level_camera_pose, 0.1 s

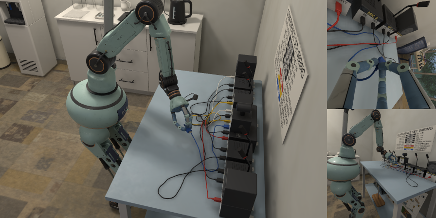R 110 895 992, 35 53 -77, -68 -42 -60, 8, tips 0 -17 146, 1 0 139, -14 11 147. Base. Camera 1027, 0 62 78, 100 0 0
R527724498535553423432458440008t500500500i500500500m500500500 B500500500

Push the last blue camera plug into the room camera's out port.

R535722502553553434449458425000t500515492i497498498m515483489
